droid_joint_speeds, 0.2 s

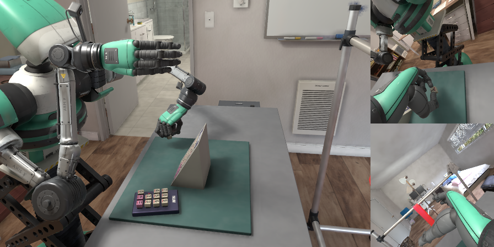R joints 64 2 -25 133 5 -90 99, 498 8 440, 55 83 -13, 84 -53 15, 96, tips 15 -12 123, 21 106 124, 4 106 125, -13 107 122, -28 104 102. L joints 98 79 -93 114 124 -88 -97, 355 265 49, -2 -1 -100, 64 77 -2, 5, tips 18 -32 107, 19 -60 108, 7 -44 66, -10 -41 59, -21 -40 53. Torso joints 177. Camera 837 -592 575, -39 81 -43, 91 42 -4

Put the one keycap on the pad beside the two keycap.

[0.00, 0.00, 0.00, 0.00, 0.00, 0.00, 0.00, 0.00, 0.000, 0.000, 0.000, 0.000, 0.000, 0.000, 0.000, 0.000, 0.000, 0.000, 0.000, 0.000, 0.000, 0.000, 0.000, -0.05, -0.22, 0.10, 0.10, 0.07, 0.56, 0.83, 1.00, 0.000, 0.000, 0.000, 0.000, 0.000, 0.000, 0.000, 0.000, 0.000, 0.000, 0.000, 0.000, 0.000, 0.000, 0.000, 0.000]
